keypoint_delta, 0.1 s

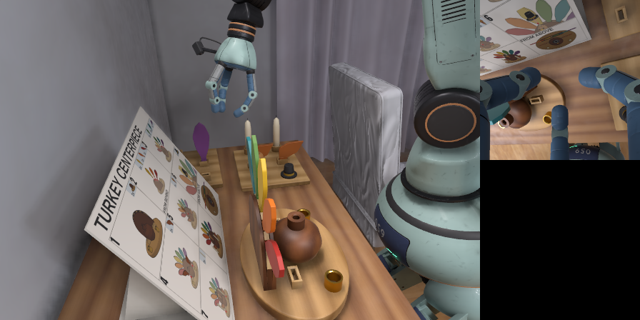R -46 235 694, -27 93 -26, 63 37 68, 41, tips 0 -29 147, 25 14 146, -25 14 147. Base. Camera 481, -3 47 88, 100 6 0

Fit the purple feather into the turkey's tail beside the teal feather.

R494510523494498497484501516t500500500i500500500m500500500
